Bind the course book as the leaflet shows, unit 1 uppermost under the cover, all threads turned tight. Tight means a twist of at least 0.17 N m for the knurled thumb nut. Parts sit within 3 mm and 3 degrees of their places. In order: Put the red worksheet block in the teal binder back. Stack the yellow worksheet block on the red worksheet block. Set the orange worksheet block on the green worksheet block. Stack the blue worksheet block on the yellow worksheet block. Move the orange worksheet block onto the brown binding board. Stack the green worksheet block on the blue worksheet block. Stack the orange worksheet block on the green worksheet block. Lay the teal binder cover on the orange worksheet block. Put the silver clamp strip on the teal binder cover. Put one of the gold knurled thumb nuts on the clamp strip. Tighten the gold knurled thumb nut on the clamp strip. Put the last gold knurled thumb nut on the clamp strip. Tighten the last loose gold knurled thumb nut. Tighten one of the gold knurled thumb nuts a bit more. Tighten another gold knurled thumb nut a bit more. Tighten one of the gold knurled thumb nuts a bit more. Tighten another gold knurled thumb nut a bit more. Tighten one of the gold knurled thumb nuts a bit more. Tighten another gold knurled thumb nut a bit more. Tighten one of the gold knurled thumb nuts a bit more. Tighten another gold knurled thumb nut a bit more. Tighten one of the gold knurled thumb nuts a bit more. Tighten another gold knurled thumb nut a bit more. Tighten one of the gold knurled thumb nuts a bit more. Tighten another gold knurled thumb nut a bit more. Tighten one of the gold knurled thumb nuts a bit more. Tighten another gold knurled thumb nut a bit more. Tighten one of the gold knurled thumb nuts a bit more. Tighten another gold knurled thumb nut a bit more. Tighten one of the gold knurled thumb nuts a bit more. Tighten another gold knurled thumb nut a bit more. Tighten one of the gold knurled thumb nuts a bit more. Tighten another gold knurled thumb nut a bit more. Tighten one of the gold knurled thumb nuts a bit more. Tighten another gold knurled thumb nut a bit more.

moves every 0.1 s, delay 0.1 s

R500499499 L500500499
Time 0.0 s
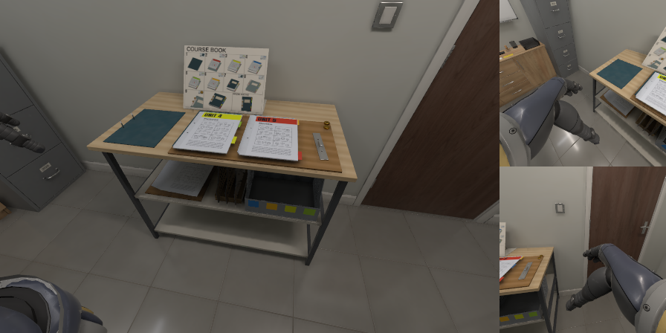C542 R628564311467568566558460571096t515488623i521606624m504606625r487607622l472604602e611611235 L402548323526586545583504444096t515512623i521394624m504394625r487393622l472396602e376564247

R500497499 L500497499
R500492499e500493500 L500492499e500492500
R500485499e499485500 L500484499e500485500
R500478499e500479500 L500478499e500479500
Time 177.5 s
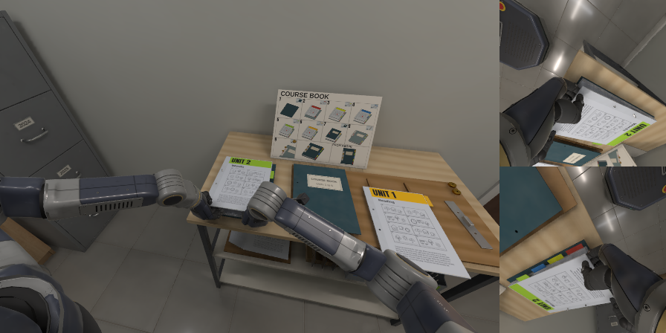C542 R506634354482540590503592460000t522567604i522577626m503575628r487578622l472580609e574610285 L471634360547540579516408537000t522433604i521423626m504424627r487421622l472420609e392560296

Rt500497501i500503500m500503499r500504500l500504500 Lt500503501i500497500m500497500r500496500l500496500
Rt500496501i500504500m500504499r500505500 Lt500504501i500496500m500496500r500495500l500496500
Rt496468515i499509499m500509498r500509500l501506500 Lt496532516i500491500m500491499r500492500l501494500
Rt495465516m501508498r500505500l501504500 Lt495538518i500494499m500491498r500496500l501497500
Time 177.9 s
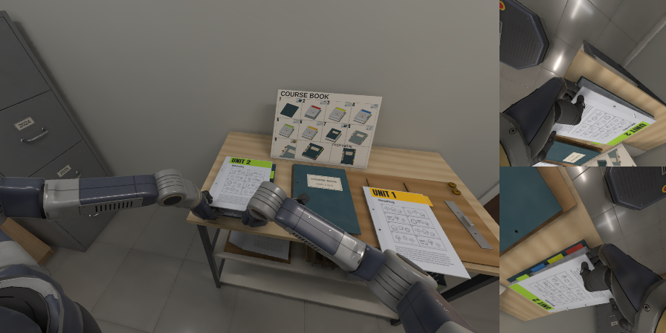C542 R505634354482539590502592461008t521557609i522583626m503578626r487585622l472586610e574610285 L471634360547539579515408536008t521442609i521417626m504421627r487414622l472414609e392560296

Rt495466514i499503500r500501499l500502500 Lt495532513i500499499r500500499
Rt496478506i500497500m501506499r500496499l500497500 Lt497522506i500504500m500492499r500505500l500502500
Rt498486503i500494500r500494500l500495500 Lt498513503i500506500m500492499r500506500l499504500
Ri500493500r500493500l500497500 L500502498t498509502i500506500m500491500r500506500l500506500
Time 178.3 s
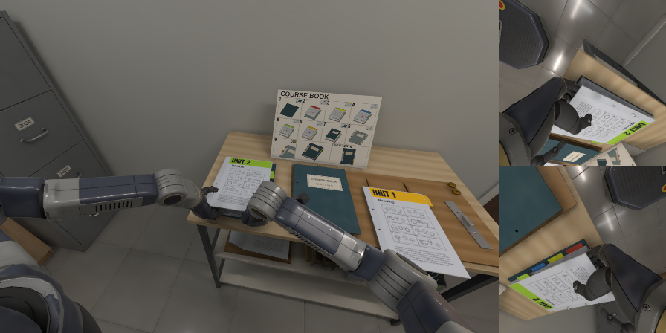C542 R505634355482539590502592461044t516523623i521584625m504580625r487585621l473586610e574610285 L471634361548539579515408536043t516476623i521417626m504419625r487416622l473414609e392560296

R501502498t499496501i500494500m500507500l499498499 Lt499505501r500505500l500505500
R501502497t499498500 L500502497i500503500m499490501
R500502495t500498500m500507501l500495499 L499502495i500502500
R499503490t500499500m500508501l500500499 L498503490t500501500i500501500m499489501
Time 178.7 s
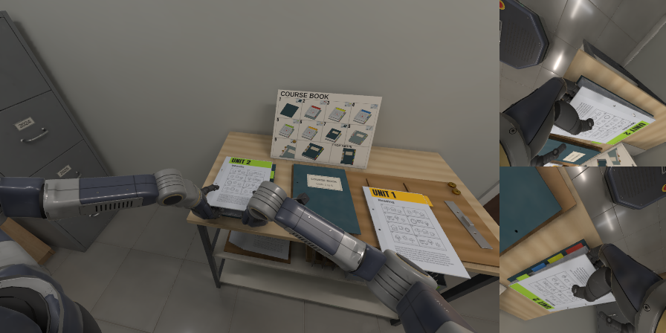C542 R505634354482539590502592461046t515517624i521578625m504579624r487579621l473581610e574610285 L471634361548539579515408536047t515483625i521422625m504419624r487421622l473420609e392560296

R498505486 L498504486r500502500
R499505485m500509501 L498503486m500491501
R500503488m500505501 L498503488
R499503489 L498503490m500494501r500500499
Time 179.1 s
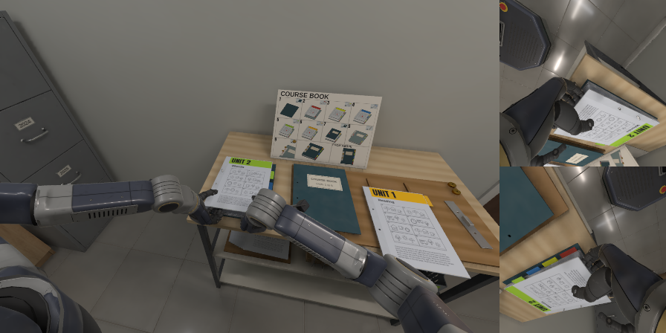C542 R505635349482540590502592460050t515516624i521577625m504584625r487579621l473580610e574611284 L470635356548539579515408537051t515484625i521422625m504413625r487422622l473420609e390561294

R499503490m500502501 L499502491m500501500r500499500
R499503489m500494500 L498502488m500510500r500499500
R498503486m500491500 L498502484m500511500
R496502477m500491499 L496501477m500509500
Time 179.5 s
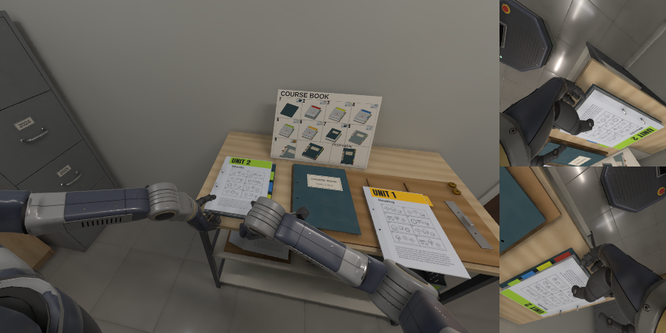C542 R504637345483539590502592460049t515516624i521577625m504583626r487579621l473581610e575613281 L469636351547539579515408537050t515484624i521422625m504415626r487422622l473420609e388562291

R495500468m500495499 L495500469m500505500
R495499465m500499500 L495499465
R495499465 L495499466
R495500469 L495500469
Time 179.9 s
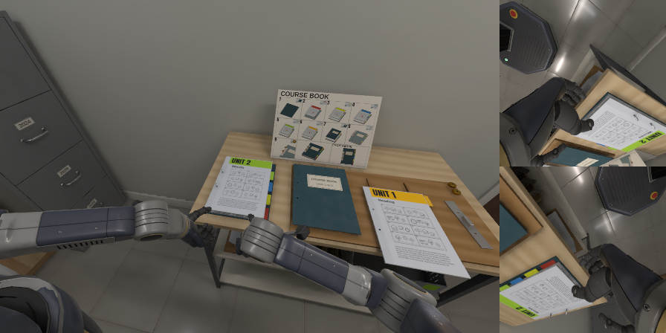C542 R501637332482539590502592460046t515516624i521577625m504577625r487579621l473581610e574617278 L467636338547539579515408536047t515484624i521422625m504422626r487422622l473420609e384563283

R496500474 L496500475
R498500485 L498500485
hold
R501500499
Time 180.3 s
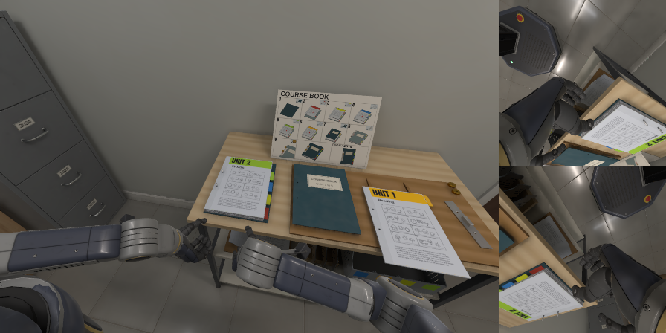C542 R500637323483539590502592460047t515516624i521577625m504578625r487579621l473581610e573619276 L465637330547539579515408536047t515484624i521422625m504422626r487422622l473420609e381565276

L501499500
hold
hold
B500497500
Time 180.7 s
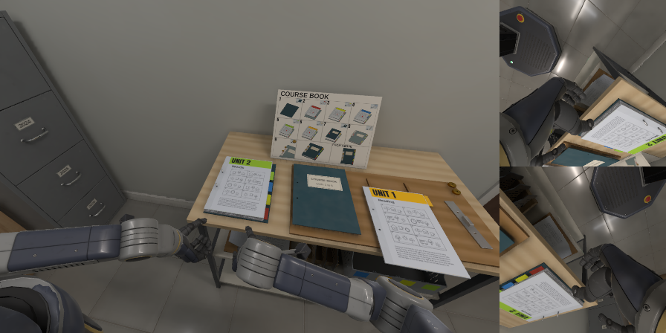C542 R500637323483539590502592460047t515516624i521577625m504578625r487579621l473581610e573619276 L465637330547539579515408537047t515484624i521422625m504422626r487422622l473420609e381564276

B500488500
B500476500
B500464500
R504499498 B500454500
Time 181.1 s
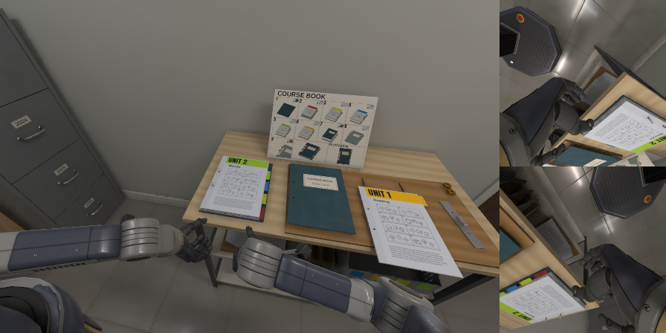C542 R501637323483540590503592460047t515516624i521577625m504578625r487579621l473581610e573619276 L466637330548539579515408537047t515484624i521422625m504422626r487422622l473420609e381564276

B500445500
B499440500
B499438500
B500438500
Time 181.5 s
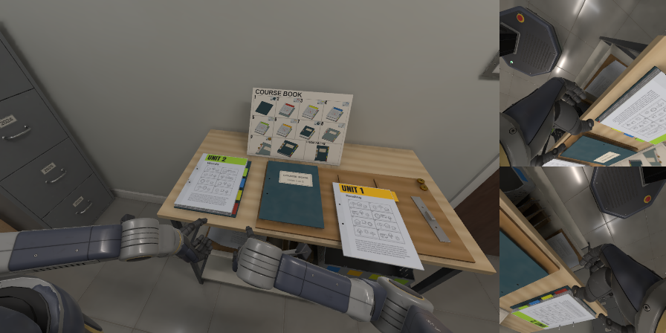C542 R500637323483539590502592460047t515516624i521577625m504578625r487579621l473581610e570619276 L465637330547539579515408537047t515484624i521422625m504422626r487422622l473420609e378565277

B500440500
B500445500
B500452500
B500462500
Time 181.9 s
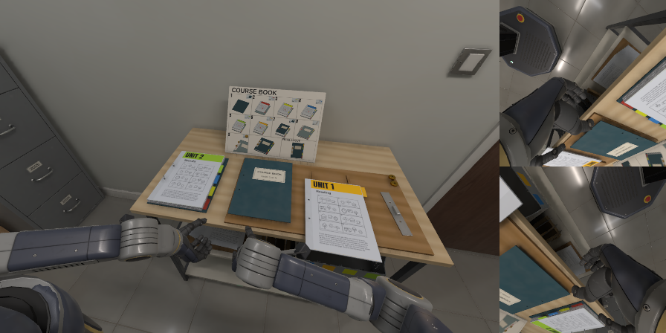C542 R499637323482539590502592460047t515516624i521577625m504578625r487579621l473581610e569619277 L465637330547539579515408537047t515484624i521422625m504422626r487422622l473420609e377564277

B500473500
B500486500
hold
hold
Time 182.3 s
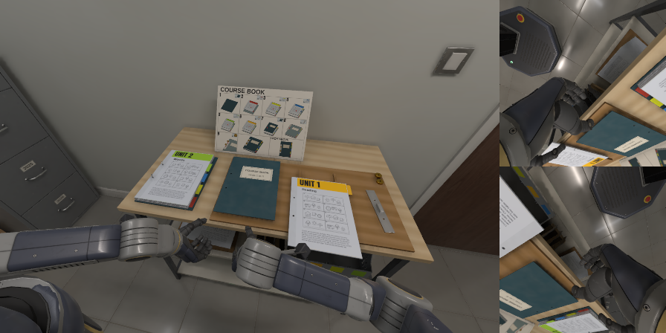C542 R499637323482539590502592460047t515516624i521577625m504578625r487579621l473581610e571619276 L464636330547539579516408537047t515484624i521422625m504422626r487422622l473420609e379564276

hold
hold
hold
R511500496t500504500i500496500m500496500r500496500l500497500 L511500496t500496500i500504500m500505500r500504500l500503500
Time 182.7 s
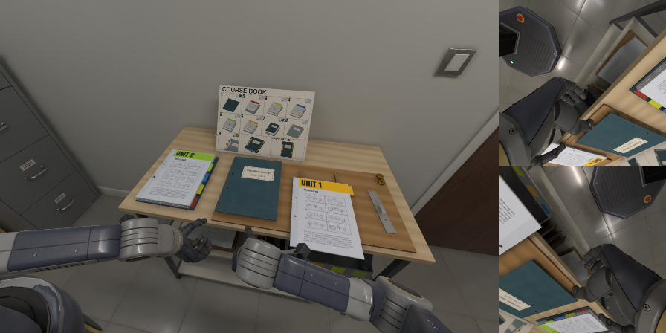C542 R500637323483539590502592460047t515516624i521577625m504578625r487579621l473581610e573619276 L465637330547539579515408537047t515484624i521422625m504422626r487422622l473420609e381564276

R521501493501500500500t500507500i500493500m500493500r500492500l500493500 L520501494501500500500t500490500i500510500m500506500r500510500l500510500
R535502490502501500500t500509499i500496499m500497499r500494500 L531502491502500500500t500494500i500505500m500506500r500505500
R545503488503501499500t500501500i500498500m500497500r500498500l500499500 L541503488503501500500t500496500i500505500m500506500r500505500l500504500
R550504486503500499500t500503500i500496500m500495500r500496500l500496500 L547504486503501500500i500501500m500501500r500503500l500502500e533547537
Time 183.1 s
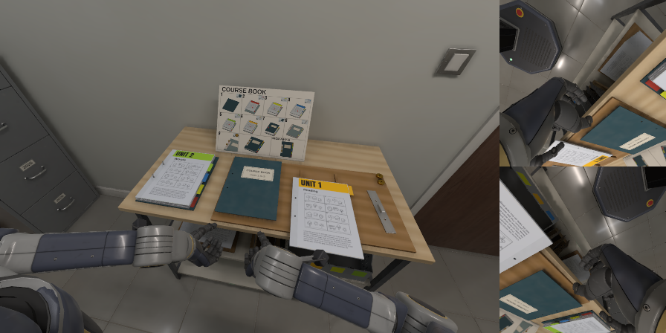C542 R514638319483537591503593463034t515523624i521572625m504573625r488572621l473574610e585622264 L478638326548537579515407534032t515477625i521430625m504429626r487429622l472429610e387577287

R550503486503500500500i500497501m500496501 L548504486503500499500t500493498i500505499m500502499e540547535
R550503486503501500500t500503500i500496500m500496500 L547503486503500499500t500497500i500502500m500502500e546542533
R550504486503502499500t501508498i500496499m500497499l500498500 L546503486503500500500t500495499i500503499m500503499e551537530
R550504486503501499500t502520495i500490497m500494498 L547504486503500500500t501490498i500506499m500505499e555534525
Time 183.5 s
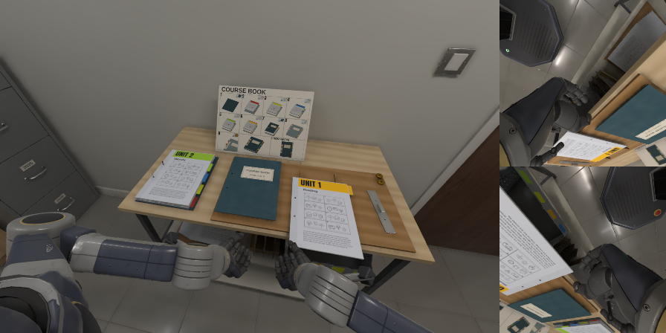C542 R535640314484532593503595468026t515526624i521567625m504567625r488568621l472571610e604617244 L498639321549533581515406530025t515472624i521433625m504432625r487432622l472430610e407596301

R550504485502501499500t500501500i500499500m500499500 L547504487503501499500t500501500i500499500m500501500e556529519
R551504485502501499500t500504500i500497500m500499500 L546504486503501499500e556525514
R550503485502501500500t499489503i500505502m500503501 L546504486503501499500e556521509
R549503485502501500500 L545503486503501500500
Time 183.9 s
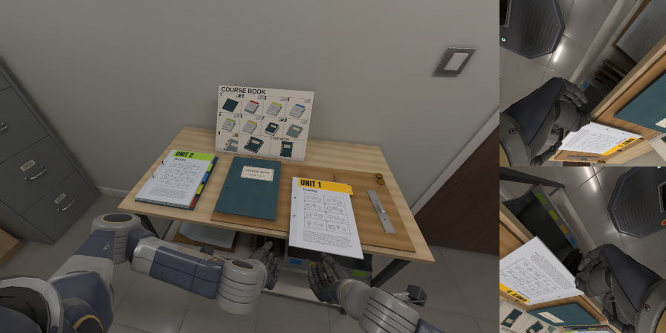C542 R556641307485529595503596471016t516533623i521564625m504565625r488568621l472570610e619598220 L518641315550529582514404526024t515472624i521433625m504433625r487432622l472430610e431607308

R547504486503501499500 L543503487503501500500
R537503489 L534503489
R525501492502500500500 L523502492501500499500
R512500496501500500500 L511500496
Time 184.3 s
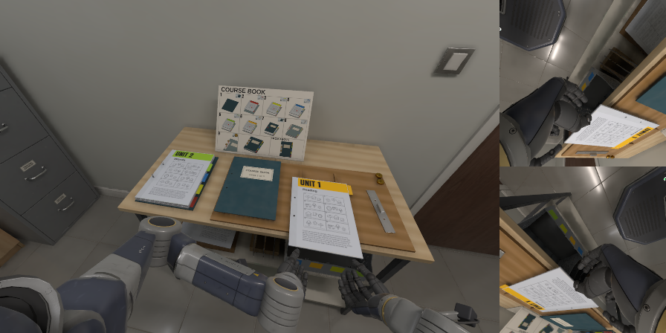C542 R572642303486526595503597474026t515526624i521567626m504567625r488568621l472570610e622583207 L532642311550527582515404523025t515473624i521433625m504433625r487432622l472430610e447610308

hold
hold
R499499500
hold
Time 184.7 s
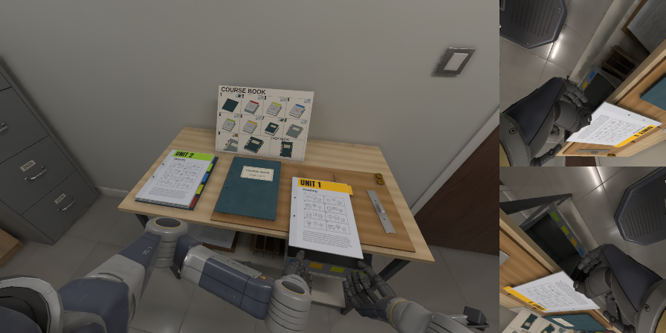C542 R574642303486526596503597475026t515526624i521567626m504567625r488568621l472570610e622579204 L535642311550527582514404523025t515473624i521433625m504433625r487432622l472430610e450611308

L498500500
hold
L498500500
hold
hold
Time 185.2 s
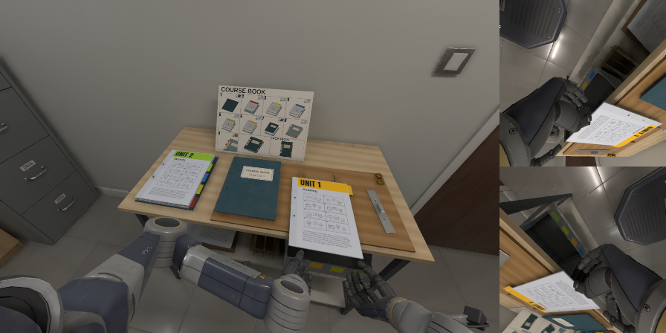C542 R574642303486526596503597475026t515526624i521567626m504567625r488568621l472570610e622579205 L534643311550527582514404523025t515473624i521433625m504433625r487432622l472430610e450611308

R497500509 L503499508
R495500518 L508499516
R496500523e505510526 L509500521
R499499524e504507525 L507500521
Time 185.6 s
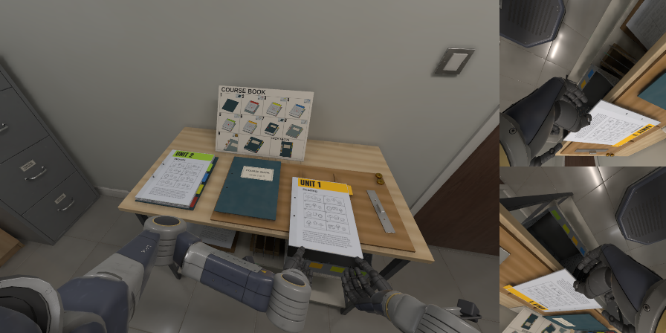C542 R573643308486526596504597474026t515526624i521567626m504567625r488568621l472570610e624582212 L537643316550527582514404523025t515473624i521433625m504433625r487432622l472430610e450609309

R501498522e504502524 L505499521501501499500
R502498518e504499520 L503498518
R501495512e503497514 L501495512500500500500
R500492507 L501493506
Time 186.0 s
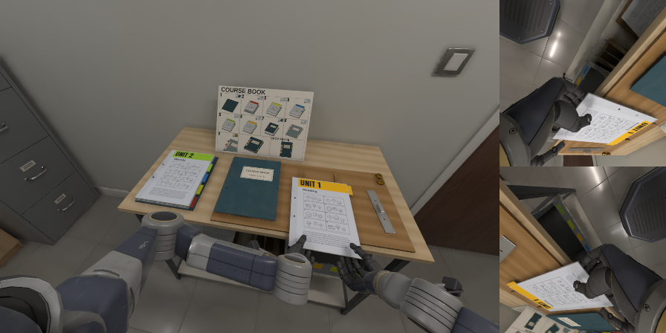C542 R574642317486526596503597474026t515526624i521567626m504567625r488568621l472570610e626582221 L539642324551526582514403522025t515473624i521433625m504433625r487432622l472430610e449607311

R500492502 L500492502
R499493500 L499492500
R499495499
hold
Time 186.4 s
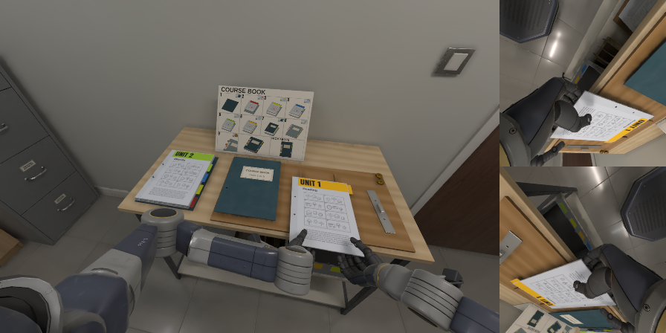C542 R574640318486526596503597474026t515526624i521567626m504567625r488568621l472570610e626580222 L539639326550526582514404522026t515473624i521432625m504432625r487432622l472430610e449606312

hold
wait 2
R498499500 Lm501500499
hold
hold
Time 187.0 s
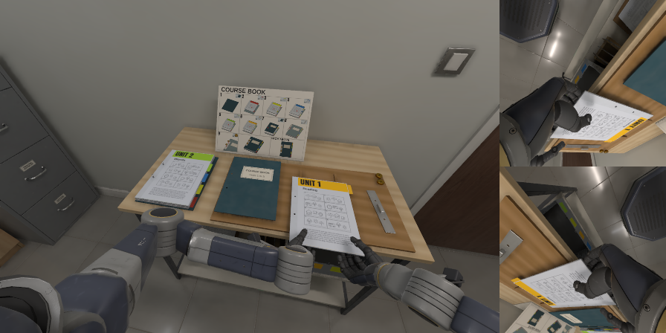C542 R574639318486526596503597474026t515526624i521567626m504567625r488568621l472570610e626581222 L539639325550526582514404522026t515473624i521432625m505432625r487432622l472430610e449606312

hold
Lt501486500m499500501r500490500l500490500
Lt504474493
Lt506467484
Lt507468481
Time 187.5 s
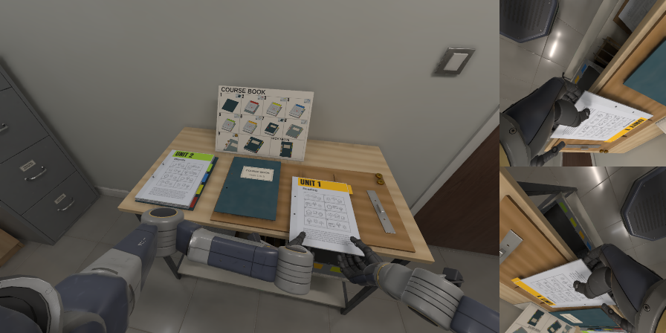C542 R574639318486526596503597474026t515526624i521567626m504568625r488568621l472570610e626581222 L539639325550526582514404522002t519449618i521432625m504432626r487422622l472420610e449606312

Ri500500499 Lt506473477
Lt506476474i500504500m501503498
Lt505478473i499511499m501509497
Ri500500501r500499500 Lt504480472i499513499m501513496
